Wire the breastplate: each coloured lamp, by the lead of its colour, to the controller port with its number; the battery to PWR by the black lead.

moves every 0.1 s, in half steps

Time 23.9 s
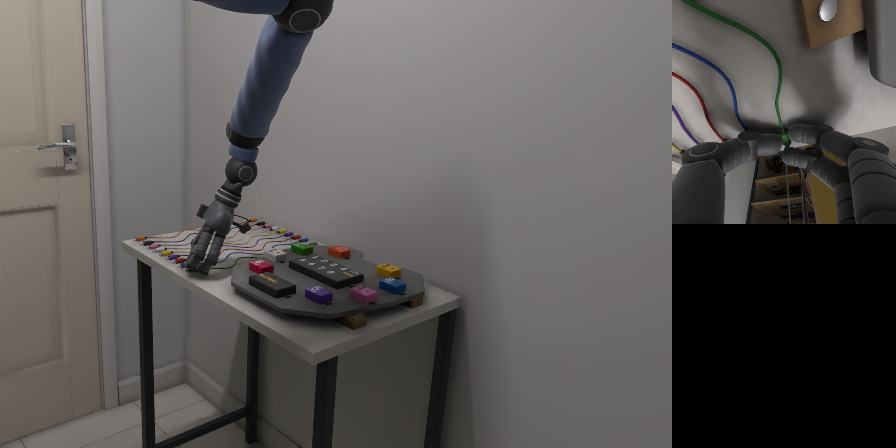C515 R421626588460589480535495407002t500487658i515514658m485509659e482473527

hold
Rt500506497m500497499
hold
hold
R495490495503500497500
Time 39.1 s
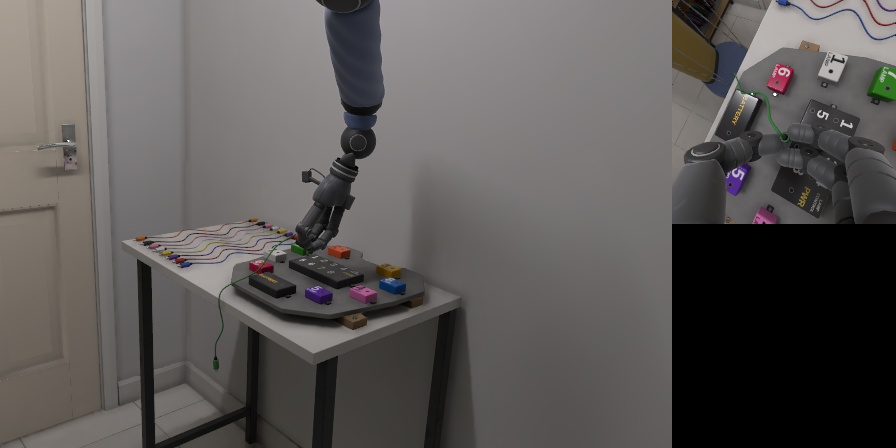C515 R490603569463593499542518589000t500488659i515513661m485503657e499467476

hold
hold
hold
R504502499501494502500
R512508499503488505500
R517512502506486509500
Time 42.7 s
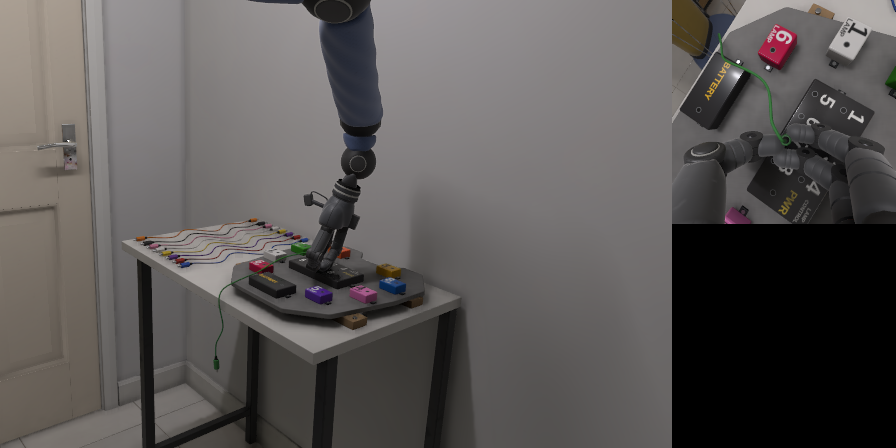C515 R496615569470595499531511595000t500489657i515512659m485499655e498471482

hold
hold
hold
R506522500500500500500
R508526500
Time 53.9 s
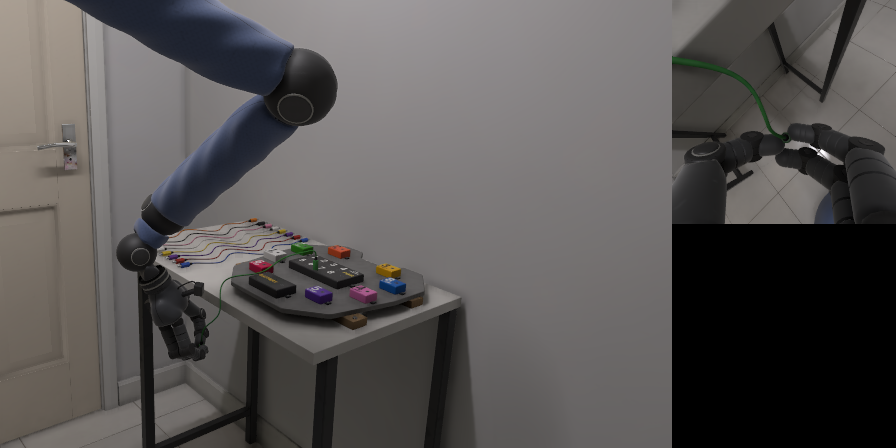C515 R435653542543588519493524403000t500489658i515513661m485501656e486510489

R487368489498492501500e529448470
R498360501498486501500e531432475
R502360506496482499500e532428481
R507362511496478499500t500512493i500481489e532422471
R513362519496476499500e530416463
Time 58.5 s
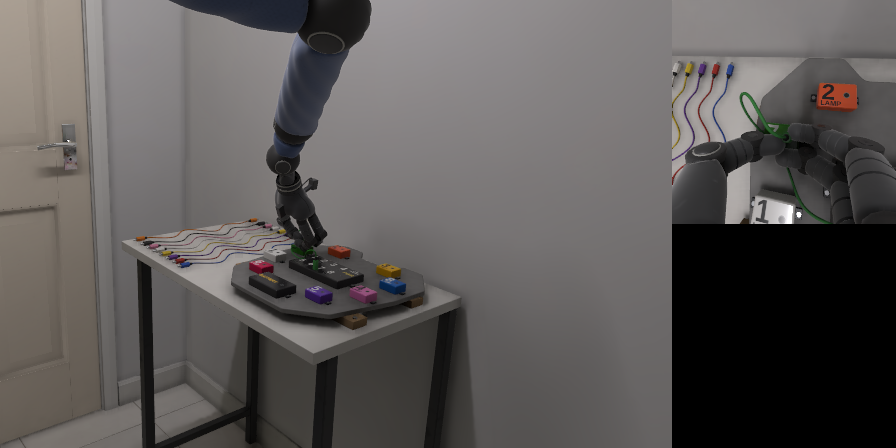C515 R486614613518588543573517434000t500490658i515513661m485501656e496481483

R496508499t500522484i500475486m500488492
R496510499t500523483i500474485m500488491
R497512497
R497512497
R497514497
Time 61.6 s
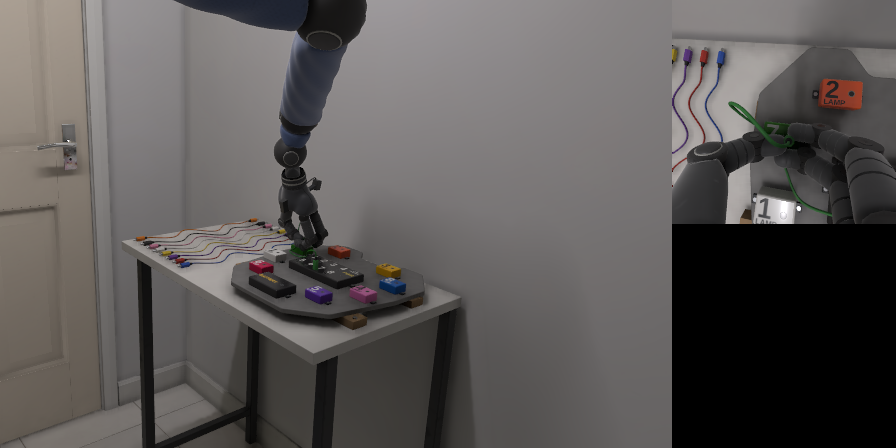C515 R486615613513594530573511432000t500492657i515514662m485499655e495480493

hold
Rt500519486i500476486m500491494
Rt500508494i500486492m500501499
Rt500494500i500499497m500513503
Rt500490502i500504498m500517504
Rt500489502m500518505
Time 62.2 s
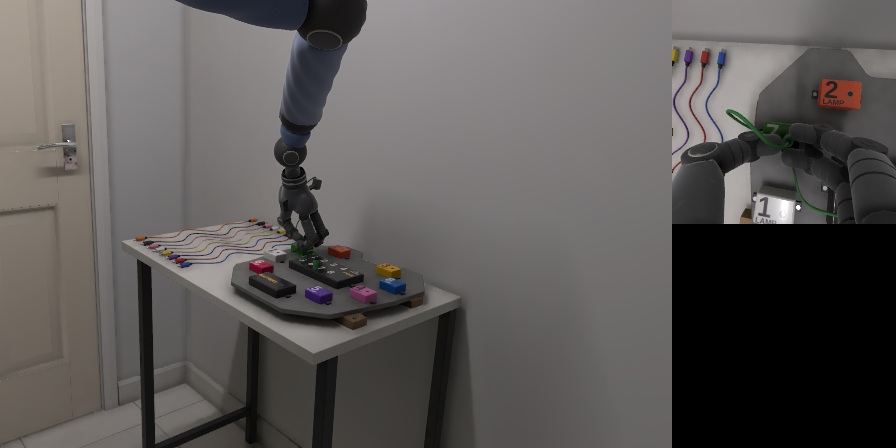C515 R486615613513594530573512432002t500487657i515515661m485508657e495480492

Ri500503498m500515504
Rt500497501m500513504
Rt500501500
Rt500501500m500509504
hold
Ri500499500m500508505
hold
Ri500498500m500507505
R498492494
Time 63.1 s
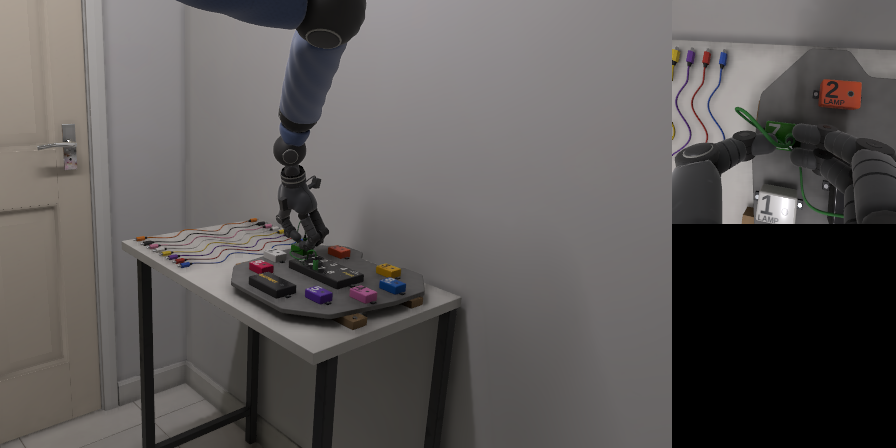C515 R486614613513594530573512432015t500481659i515519660m485518659e495479493

R497474490m500507506
R493448475i500498500
R484420457i500499500m500499500
R477404438499502502500m500494497
R468400432496506509500m500493496
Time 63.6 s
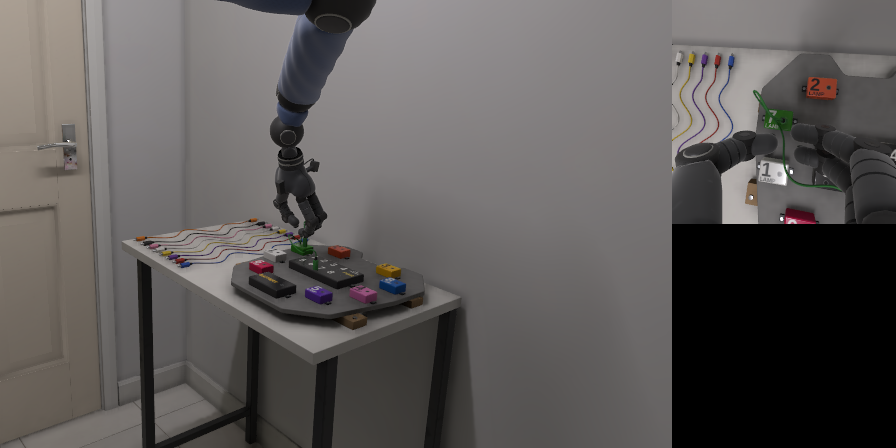C515 R484600605513594530572512432016t500481659i515517660m485522663e498472482

R446416444492512519500e509464464
R414440471488516526500e502476506
R389464494483518529500e495492543
R378482501481520530500e490506556
R376490499479522530500e489508559
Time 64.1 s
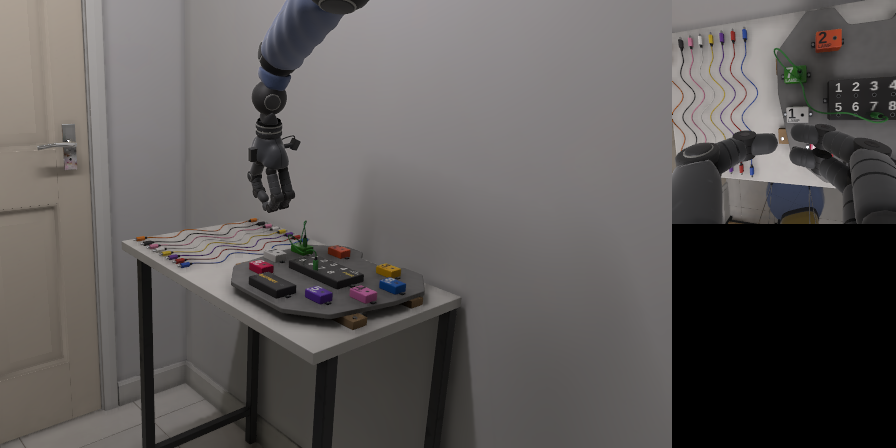C515 R465586597499598522561518423013t500481659i515517660m485518660e498467483

R375494496477522531500
R377504497477522531500
R380518498475522531500
R387540496475522529500
R399560500474522527500
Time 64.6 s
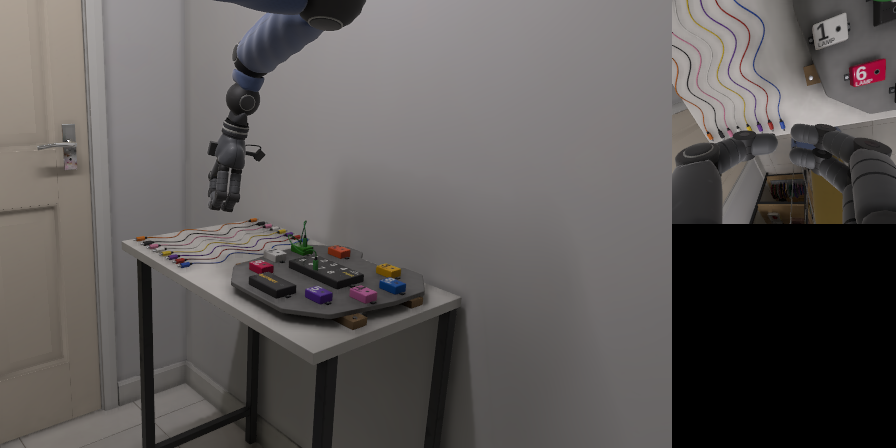C515 R434589596476597505539514409013t500481659i515517660m485518660e494474498

R415582500476520525500
R436596500476518521500e468566550
R454600498482514517500e468564544
R468592498487510512500e470558535
R479574497492508508500
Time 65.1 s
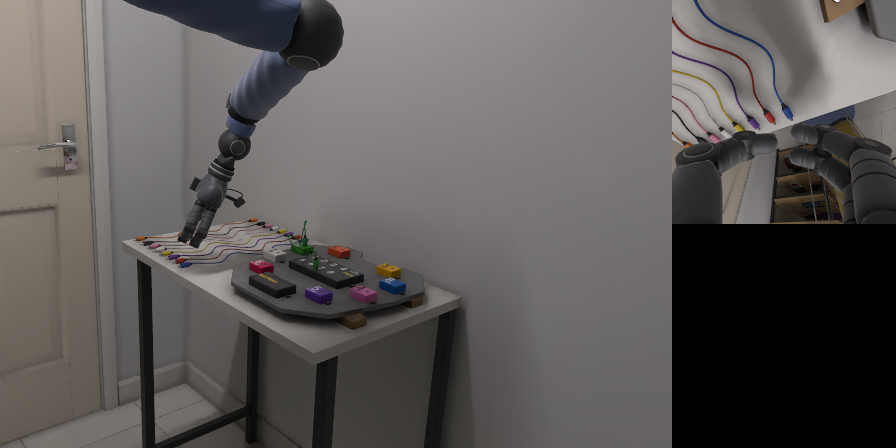C515 R416611596458590491523501403013t500481659i515517660m485518660e486490511

R485550498497504503500
R491526498
R494508502
hold
R498498499
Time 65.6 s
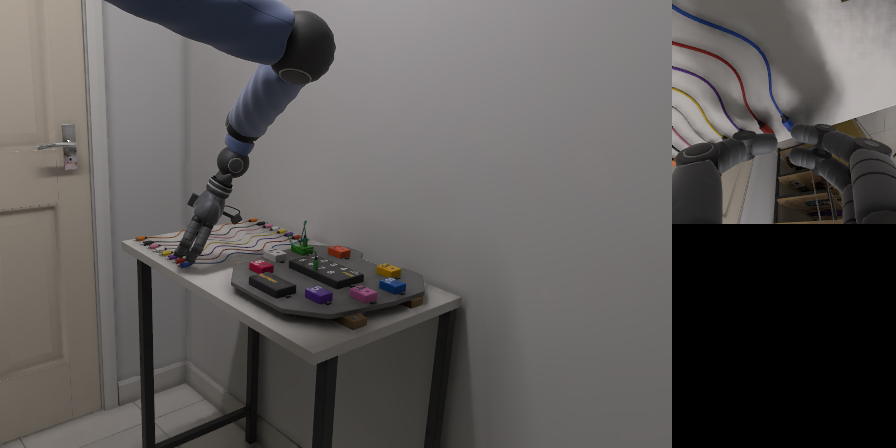C515 R414621596456589490520499402013t500481659i515517660m485518660e484495513

hold
hold
hold
R499504498500492500500
R499510498500486500500
R499516498500486500500
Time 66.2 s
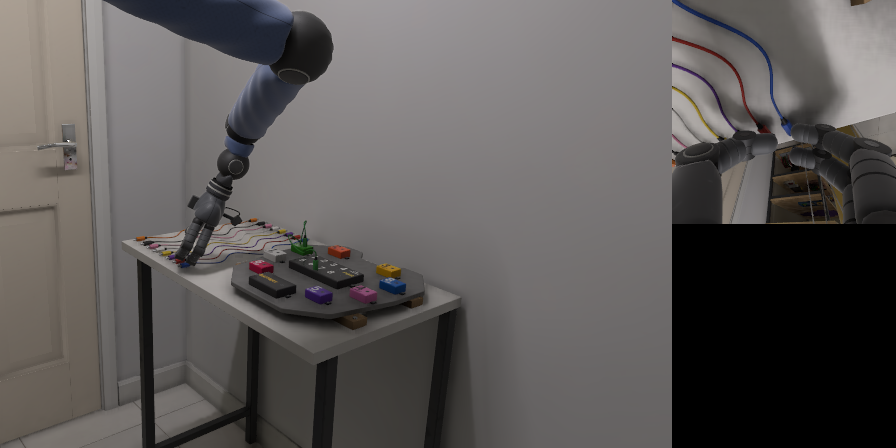C515 R414623596456589487526499404013t500481659i515517660m485518660e483495515

R501518498499488498500
R501514496
R499510498
hold
R497504497500500500500
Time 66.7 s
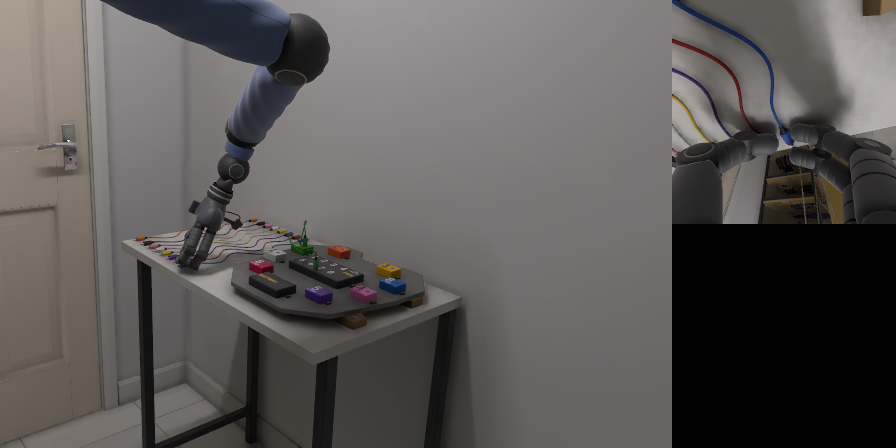C515 R414626595457589486530499405012t500482658i515516659m485518660e482496517

Rt500503501i500496500m500495500
hold
Ri500496501m500495500
Rt500503501i500496501m500495500
Rt500498501i500501501m500495500
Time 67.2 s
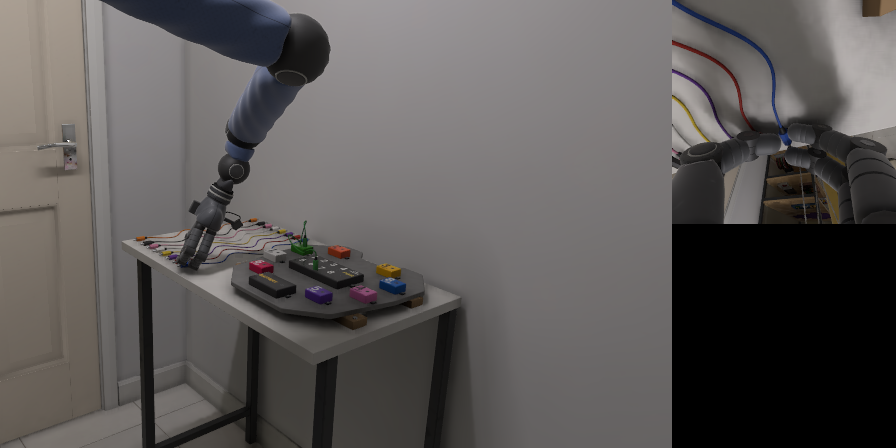C515 R415626596457589486530499405004t500485659i515513660m485511660e482496517

Rm500495500
Rt500501499i500499500m500500499
Rt500504498i500497499m500499498
Rt500506498i500495499m500498498
Rt500506497m500497498
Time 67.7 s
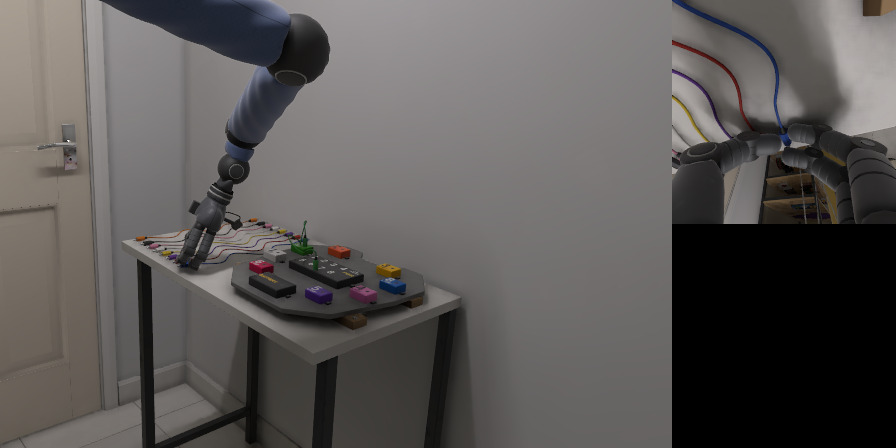C515 R414626596457589486530499405002t500486658i515513659m485508659e482496517

hold
hold
R492492494503500497500
R487482489508500492500
R475482477520500480500t500504498i500494497
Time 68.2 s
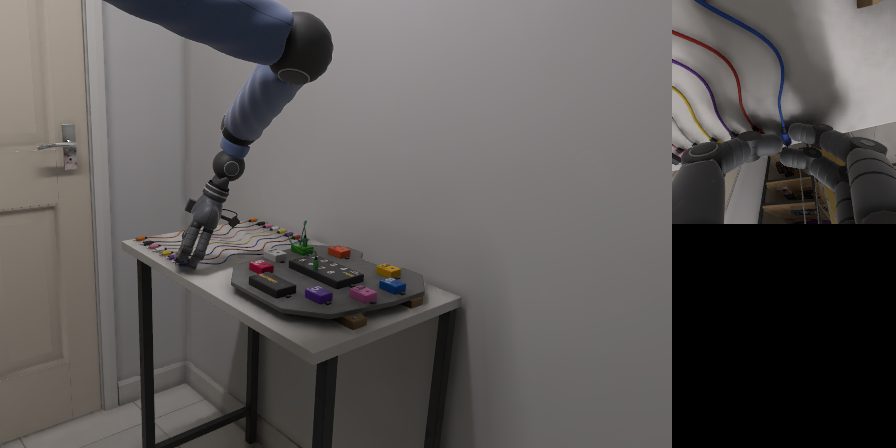C515 R413624594461592489530502405001t500487658i515514661m485506658e483495515

R463486468528500472500t500502499i500494497m500501501
R457492462533502467500t500501500
R459496463536502464500
R462508466535502462500t500503499e506516474
R466518472535500462500t500504498e496528486
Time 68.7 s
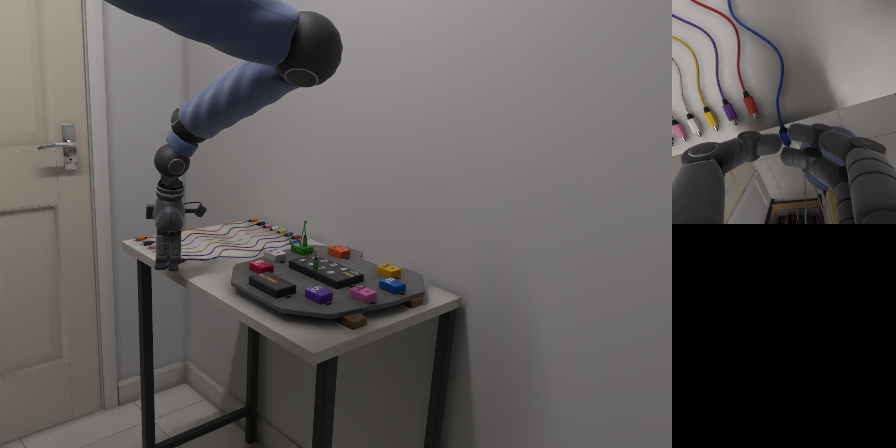C515 R405625587492598518533520408001t500486659i515513660m485507658e487495504

R472532478534500464500i500494497m500499500e486540495
R481540484528502466500t500505497e484550496
R491534490522502474500i500493496m500498499e484544496
R494526491514500482500t500506497
R495514497508500492500m500499500
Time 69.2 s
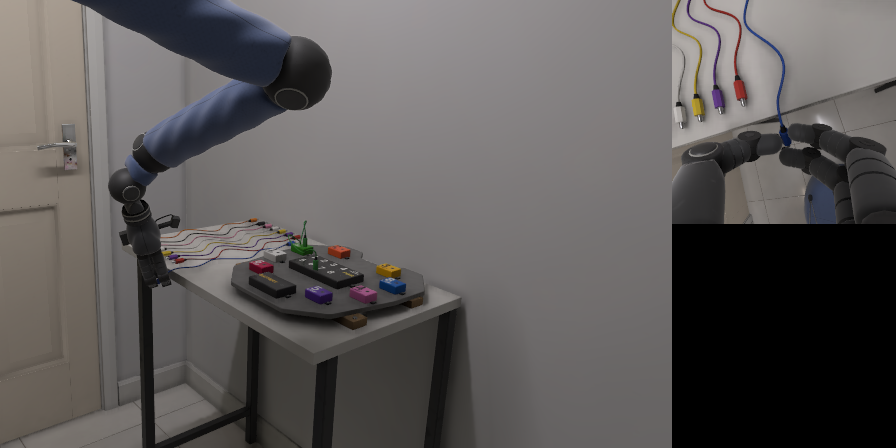C515 R402633584513592536538529412001t500486659i515514661m485505658e483505505

R496504499t500505498i500493497m500500501
Rt500502498i500494497m500502501
Rt500502499
Ri500496498
Rt500501500i500499500m500499500
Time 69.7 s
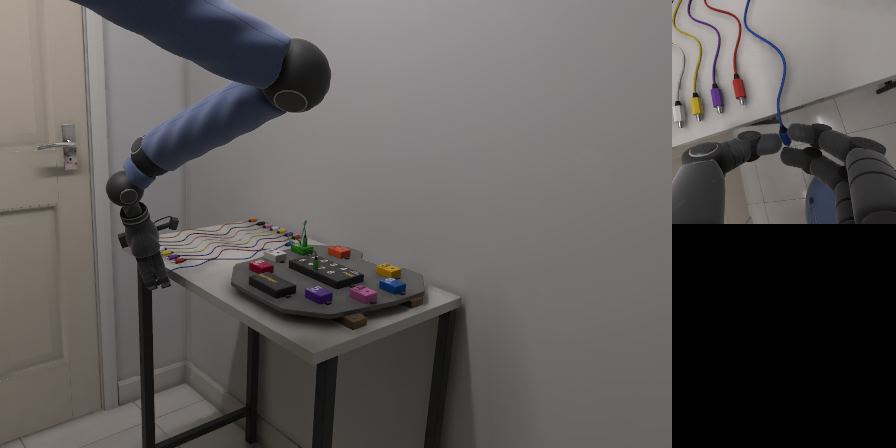C515 R402633584514592537538530413001t500486659i515513661m485507659e483506504

Rt500499500i500501500m500499500
Rt500498500i500503500m500501500
Rt500496500i500504500m500503500
Rt500495500i500505500m500510501
Ri500502500
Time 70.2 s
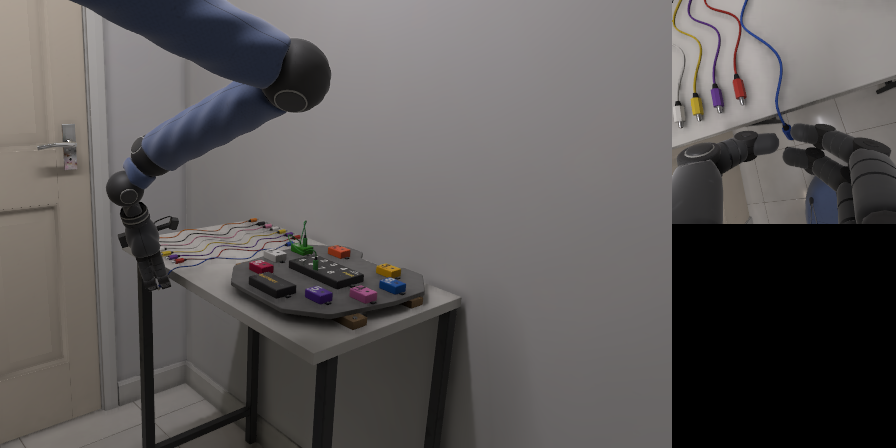C515 R402633584514592537538530413010t500482659i515518661m485512659e483506504

Rt500498499m500507501
Rt500500499
Rm500502500
Rm500501500
hold
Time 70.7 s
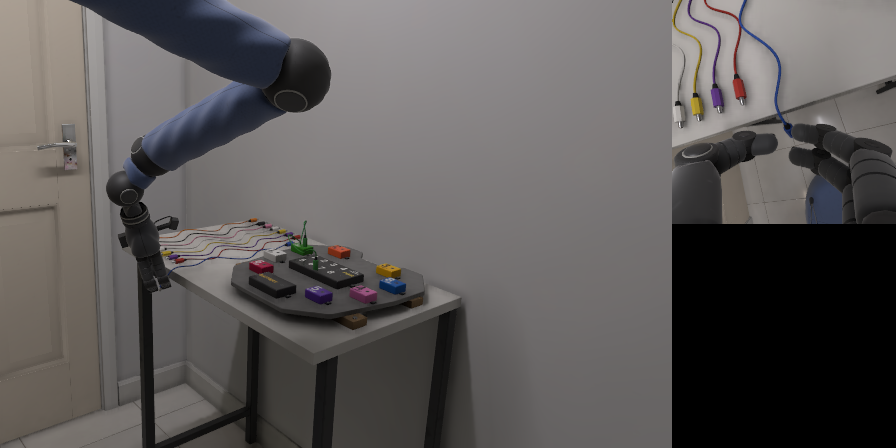C515 R402633584514592537538530413013t500481658i515518661m485517660e483506504

Ri500500499
hold
hold
R497496497491496504500
R498494494481490513500
R500492492469484523500
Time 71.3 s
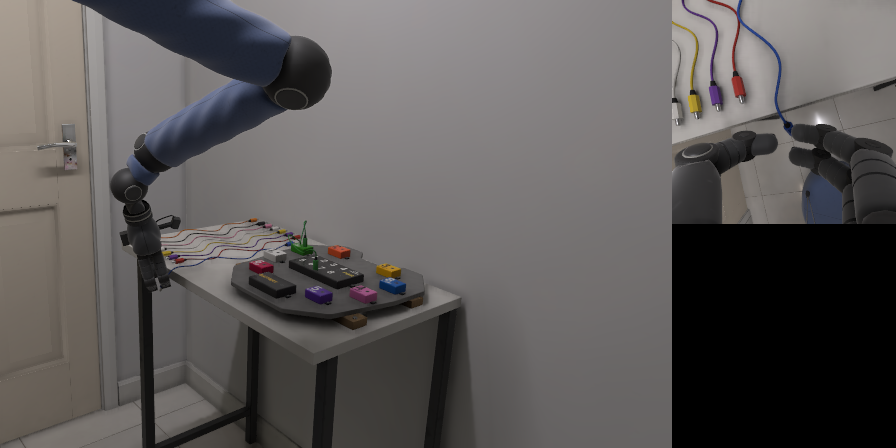C515 R402633584509594532540526412013t500481658i515518660m485517660e483505505

R501494489461480531500
R501492489457478534500
R502490491459478533500
R500492494468482527500
R499494496478488520500
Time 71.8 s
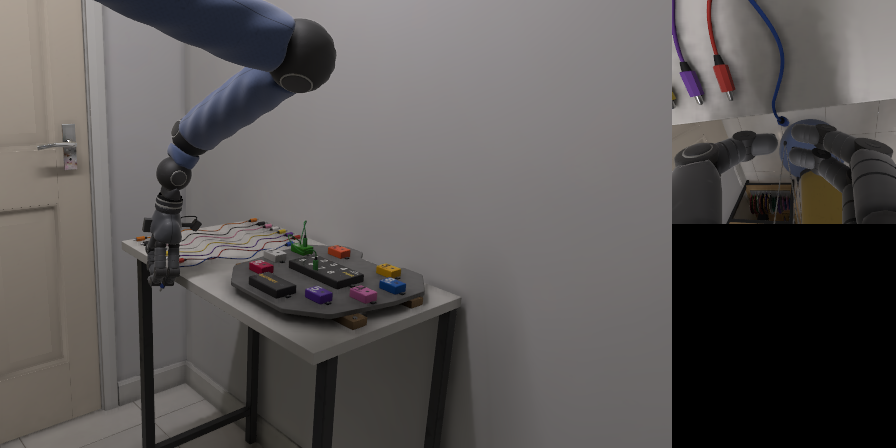C515 R402632581480598500551510414013t500481658i515518660m485517660e484498509

R499496496486494510500
R499496498495498503500
hold
hold
hold
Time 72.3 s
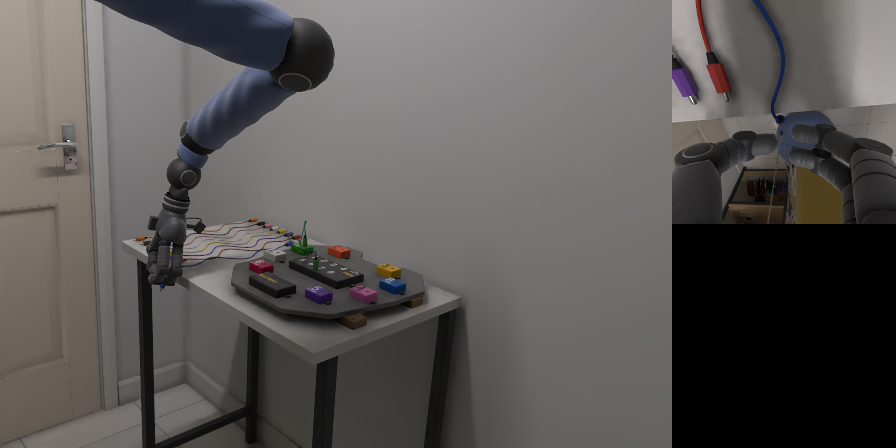C515 R402632580475597494552508415013t500481658i515518660m485517660e484498511

R499504504498500501500
R503510510496500499500
R504514514
R504514514
R502510508
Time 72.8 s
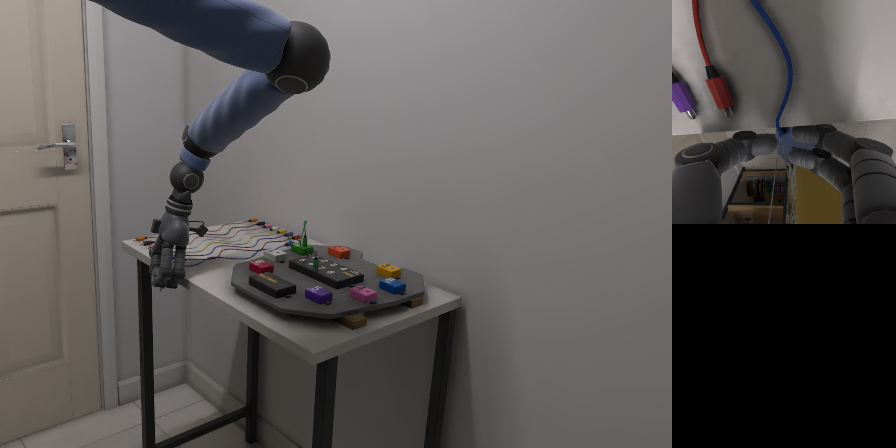C515 R403635583476597492553506415013t500481658i515518660m485517660e482499514

R500504506
R499500502
hold
Rt500504500i500496500m500496500
Rt500505500m500495500
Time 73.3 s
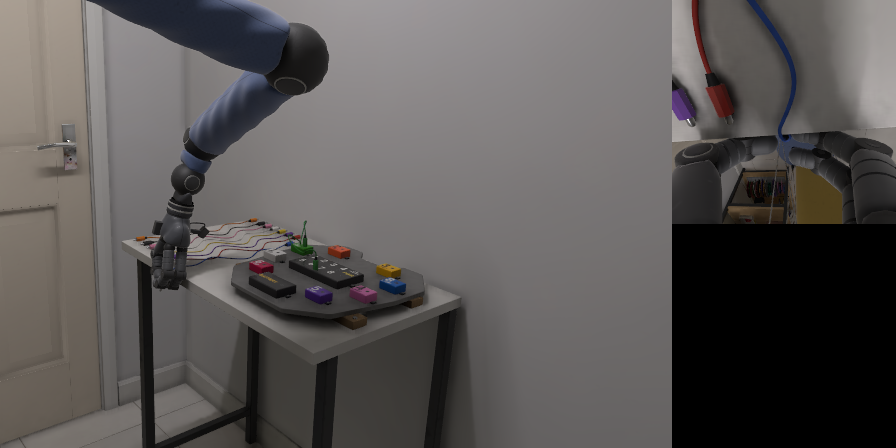C515 R403635583476597492552506415012t500482658i515517660m485516660e481500514

Ri500495500
Rt500504500i500495500m500495500
Rt500498500i500501500m500495500
Rt500498500i500501500m500495500
Rt500502498i500497498m500499499
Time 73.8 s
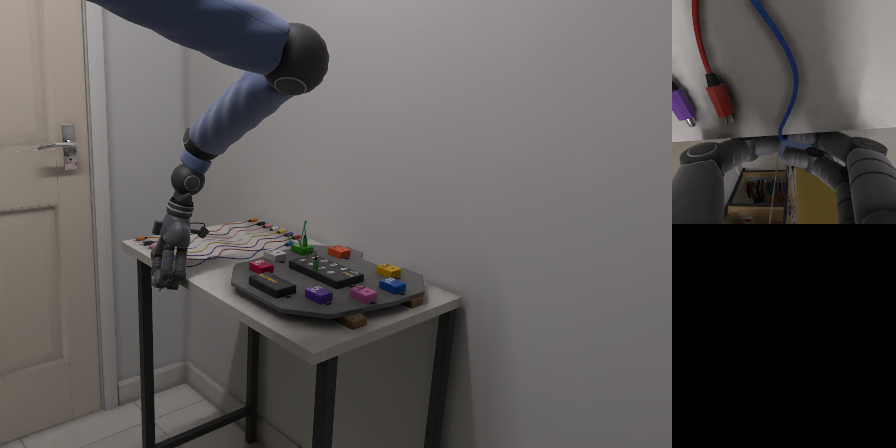C515 R403636584476597492552506415005t500484659i515515660m485509660e481500514

Rt500509495i500491496m500496496
Rt500512494i500490495m500495496
Rt500508497i500492497m500497498
Rt500506497i500492497m500499500
Rt500505497m500501501
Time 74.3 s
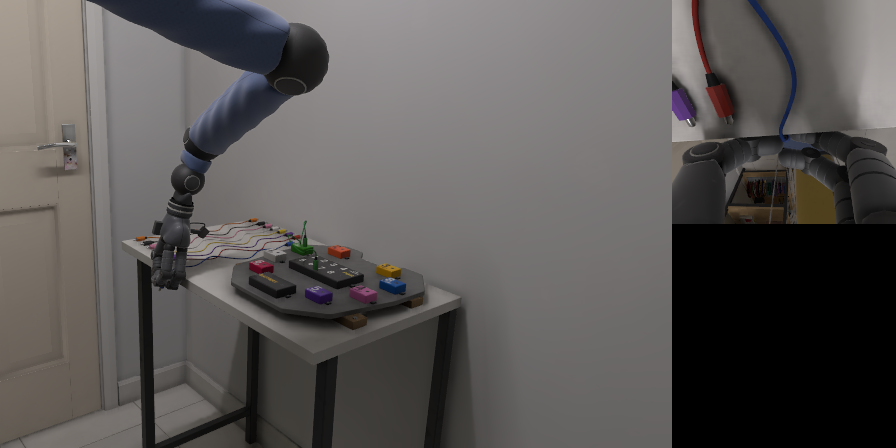C515 R403636584476597492552506415000t500488658i515514661m485505656e481500514

Rt500506497i500491496m500500501
Ri500491496
hold
R498494499
R498476499e505484503
R495452497
R493416498
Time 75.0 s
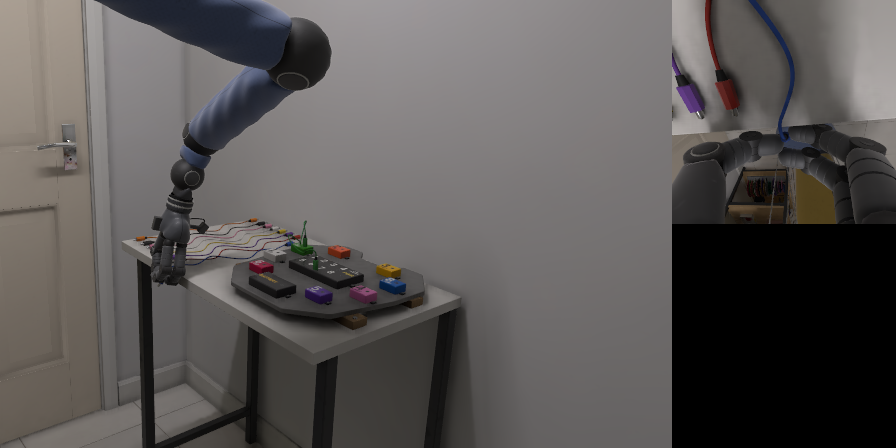C515 R403631583476597492552506415000t500488658i515514661m485505657e483497514

R493388496
R493368498t500507496i500489495m500498499
R493364496498500501500t500508495i500488494m500497498e521430492
R495362497494510500500t500510494i500487493m500496498e519430493
R494364500492524500500t500511493i500485492m500496498e518436489
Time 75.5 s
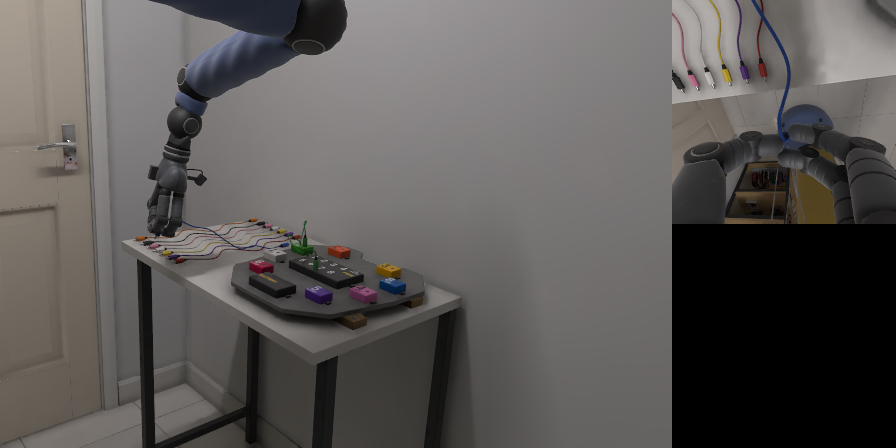C515 R402599582476597493550506414000t500489658i515513661m485503656e488480511

R489368497489538499500t500512492i500484491m500496497e517442485
R485372490487548497500m500496497e515444486
R481376484483556498500t500513493i500483491m500495498e512452484
R478380479483560498500m500495498e512454482
R475384476483560498500e510450485
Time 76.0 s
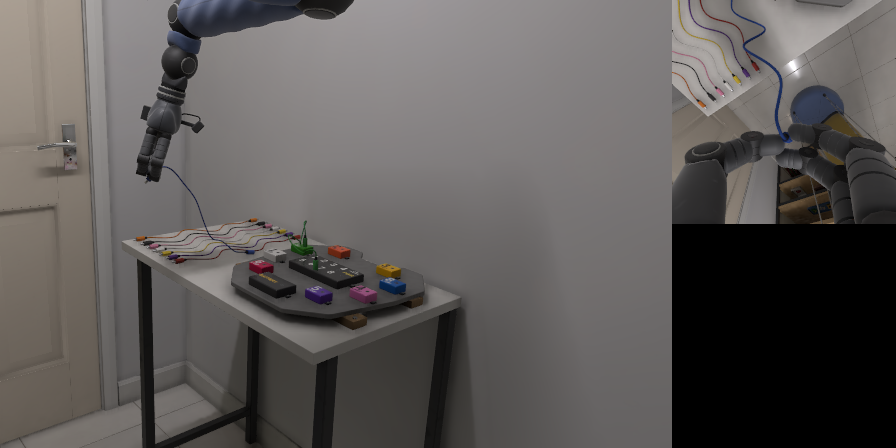C515 R399567580475596493509496400000t500490658i515514661m485501656e492467507

R470388473481562499500
R470390471481564499500t500513492i500482490m500495497
R471394468481566499500
R474398463481568499500
R479404458479568499500e513452470
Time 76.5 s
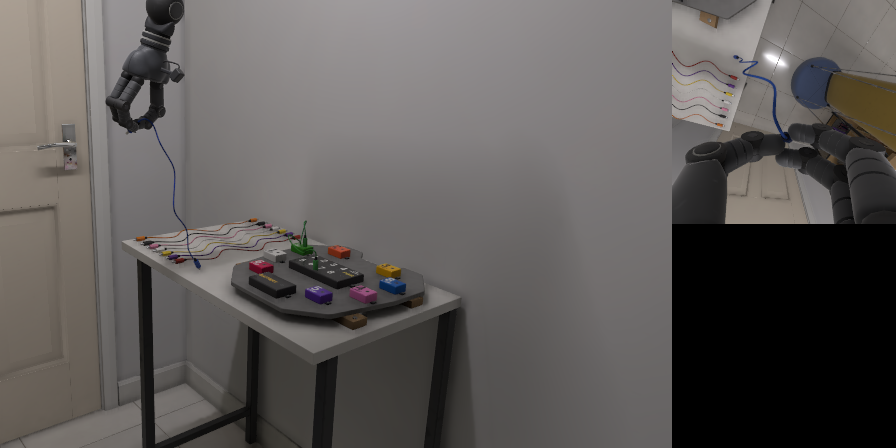C515 R393543573473596495459483411000t500490658i515514661m485501656e494455503

R494428444479566499500e515436446
R509454431479566499500e522424418
R529502428477568500500e522438401
R543540437478570502500e520482395
R552570447477570500500e520530404
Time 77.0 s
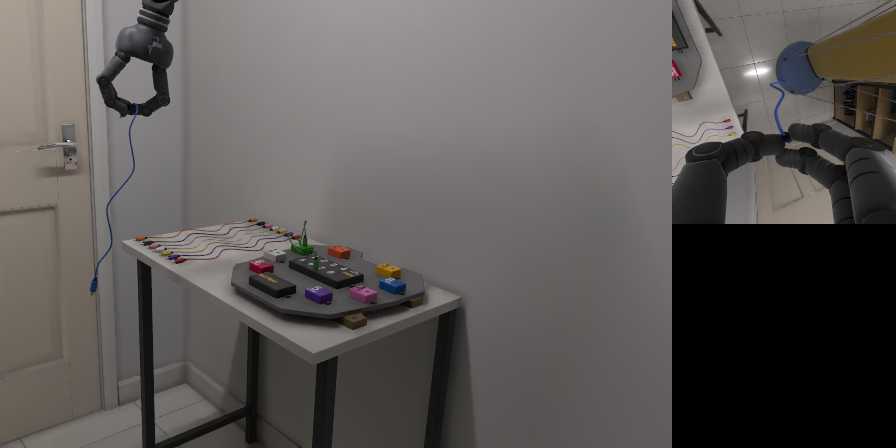C515 R397534556470595495413471460000t500490658i515514661m485501656e498441484

R552578455479570499500e517548409
R553580459479570497500
R554580461479570497500
R559578466479568497500
R567574470479568497500
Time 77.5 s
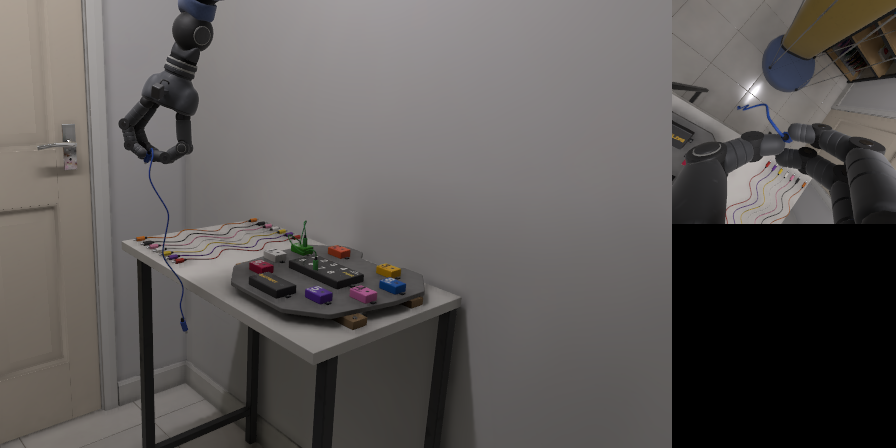C515 R412556546468595495408470525000t500490658i515514661m485501656e501453464

R577570478479568499500
R583564486479568499500e499516434
R590556497479568497500
R593546507477568498500
R595536516477566498500
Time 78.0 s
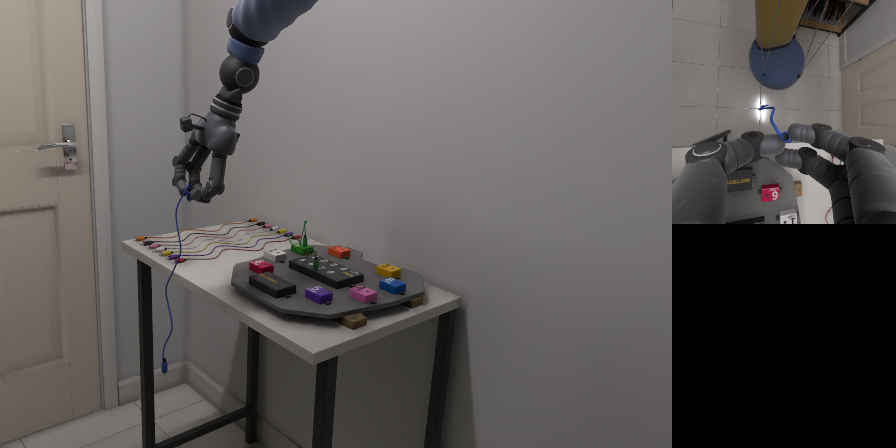C515 R435572543465594496441481579000t500490658i515514661m485501656e501458450

R600528526479564497500
R601524531479562497500
R602520535479562499500
R603518537479560499500e502504524
R603518537479558497500t500512493i500481490e500500533
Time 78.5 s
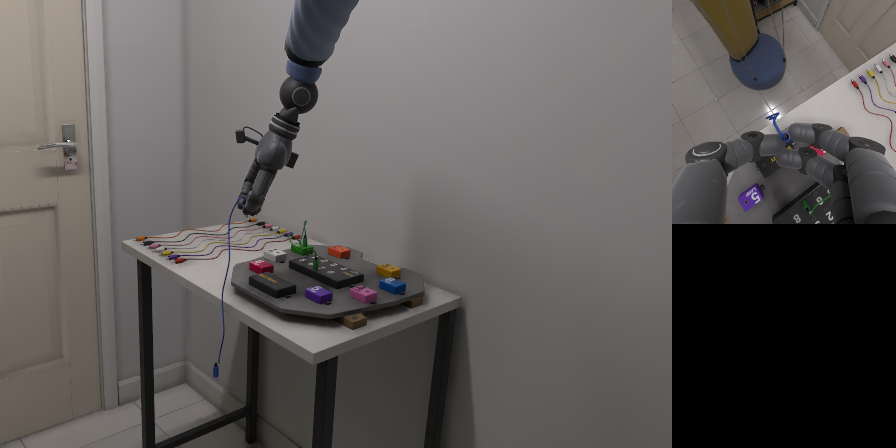C515 R462579551463593497493500600000t500490658i515514661m485501656e501460451

R605520539481556497500
R606524541481554497500
R601540538483548498500
R593552538485540498500
R574568530491524498500
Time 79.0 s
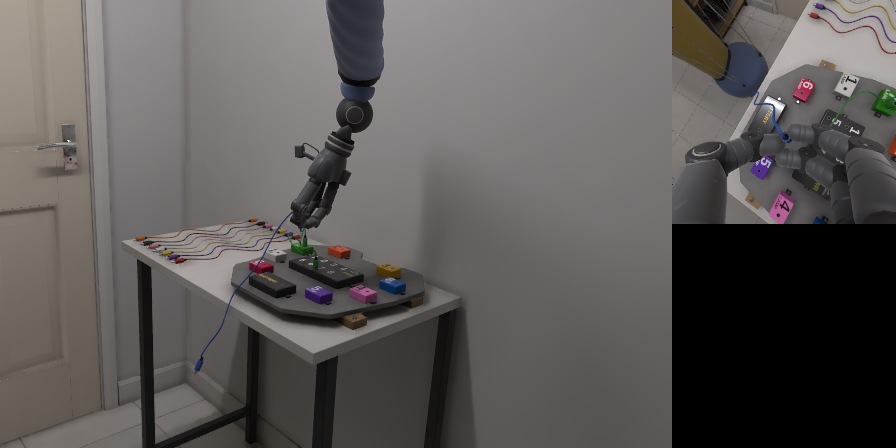C515 R487587560462592498535516592000t500490658i515513661m485501657e501463464

R549574522497510497500e493530560
R528562511
R512538505
R502518501
hold
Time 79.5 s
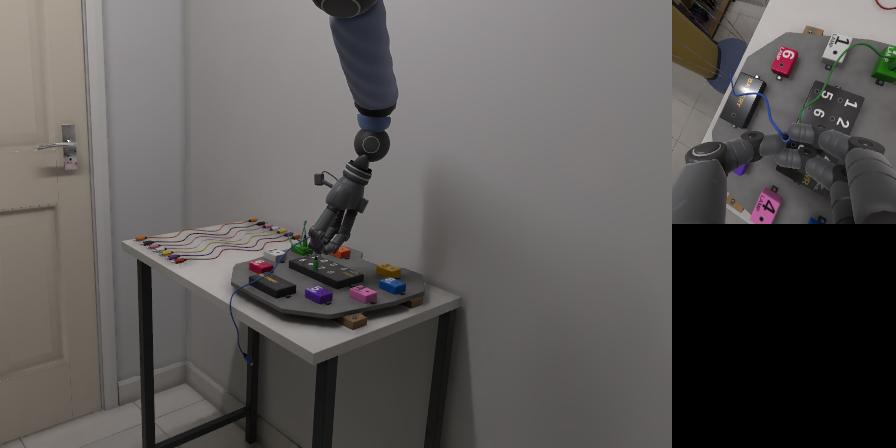C515 R497603564462593498542519589000t500489658i515513661m485501657e500469473

hold
R496496499
hold
hold
hold
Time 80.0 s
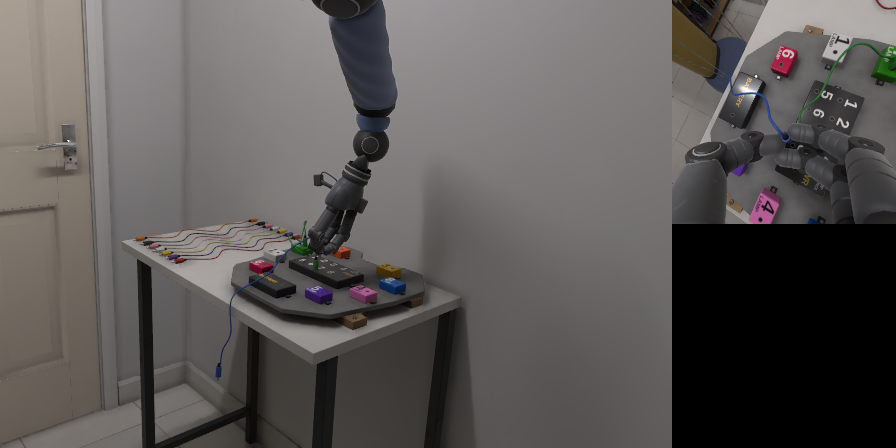C515 R497603564463593498542518589000t500489658i515513661m485501657e500469473

hold
hold
hold
hold
hold
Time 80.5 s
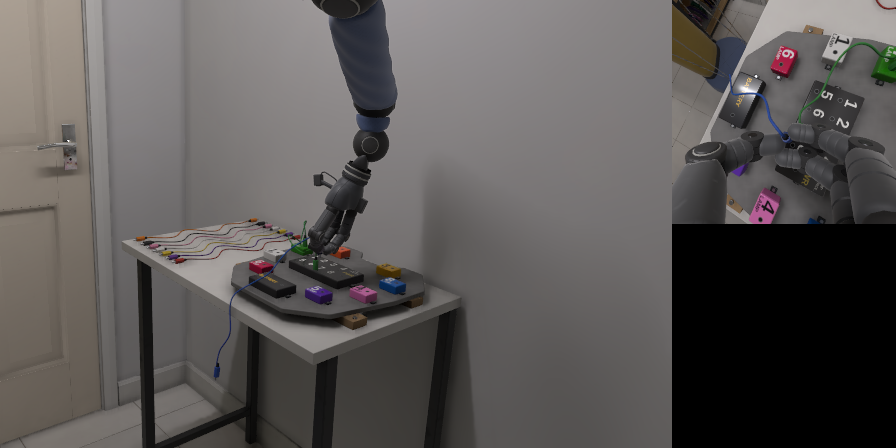C515 R497603564463593498542518589000t500489658i515513661m485501657e500469473

hold
hold
hold
hold
Ri500481489
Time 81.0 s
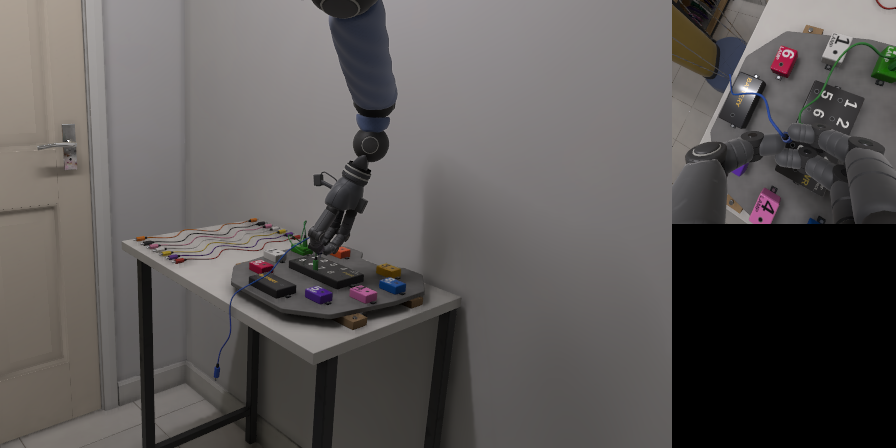C515 R497603564463593498542518589000t500489658i515513661m485501657e500469473

hold
hold
hold
hold
hold
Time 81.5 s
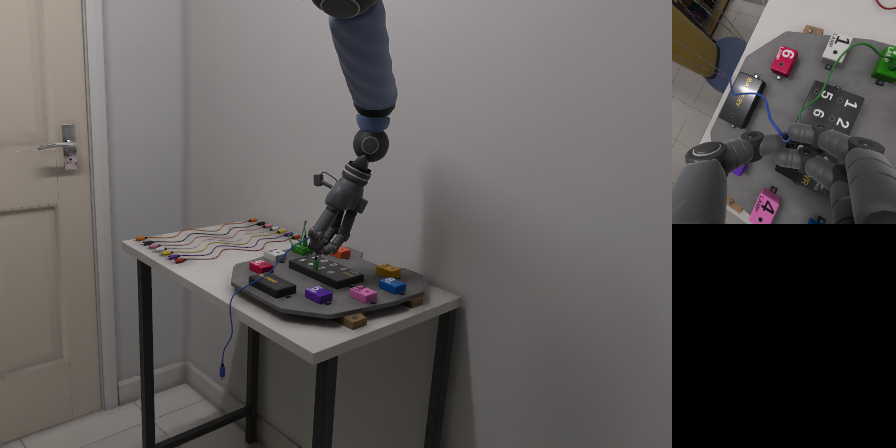C515 R497603564463593498542518589000t500489658i515513661m485501657e500469473

hold
hold
hold
hold
hold
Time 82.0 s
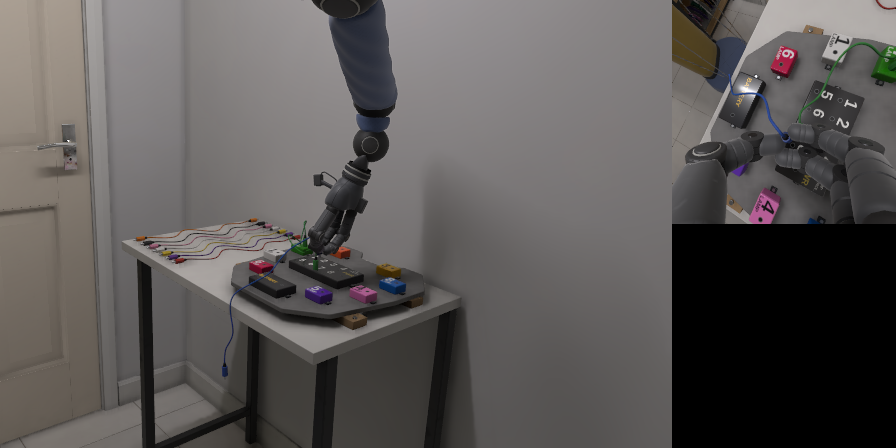C515 R497603564463593498542518589000t500489658i515513661m485501657e500469473

hold
hold
hold
hold
hold
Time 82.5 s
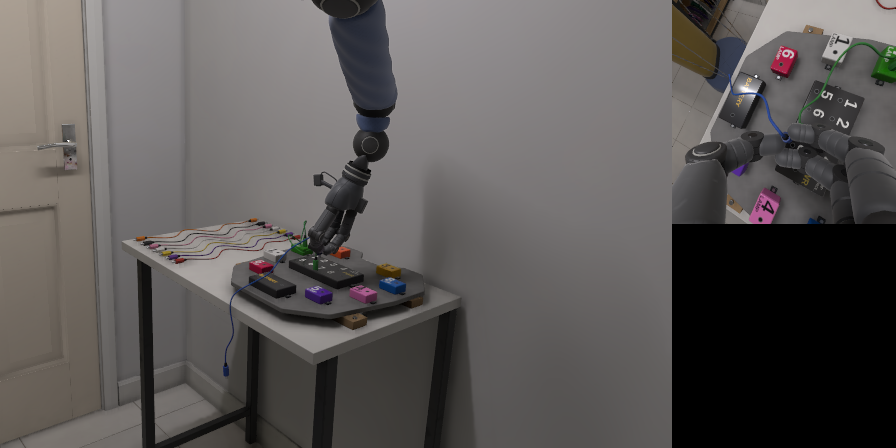C515 R497603564463593498542518589000t500489658i515513661m485501657e500469473

hold
hold
hold
hold
R505504497503496505500
R515512494506492509500
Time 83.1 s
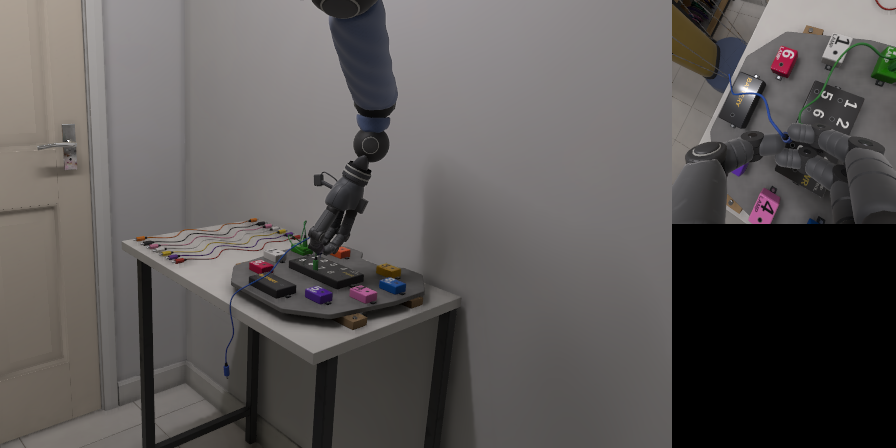C515 R498603564462592499541518590000t500489658i515513661m485501657e500469473

R518522491507490511500
R514526492504492509500
R507526494
R500522500502498499500
R498514499
